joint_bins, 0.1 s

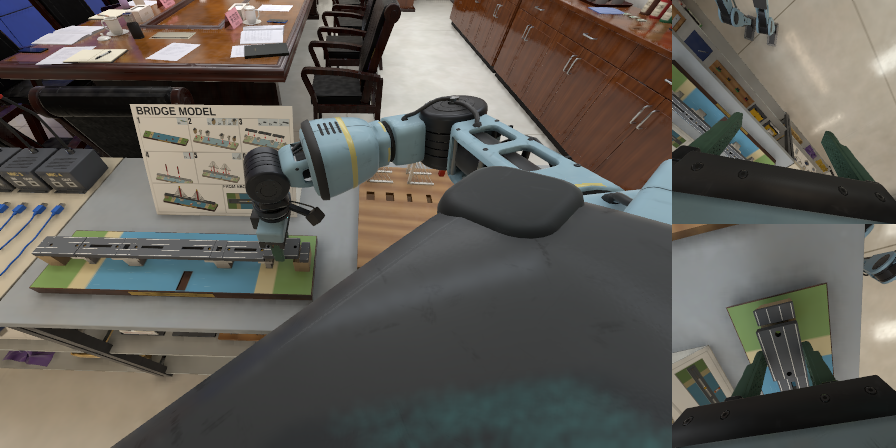R joints 94 37 -92 104 76 -81 17, 462 -154 902, 3 2 -100, -77 64 -1, 49. L joints 127 65 -81 121 -68 109 -119, 358 304 1181, 0 0 -100, 0 100 0, 110. Torso joints 478. Base. Head -38 51. Camera 124 -47 1393, 50 -39 -78, -61 -79 0

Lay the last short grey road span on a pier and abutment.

127 128 128 128 127 129 128 90 128 128 128 128 128 128 128 255 128 128 128 128 128 128
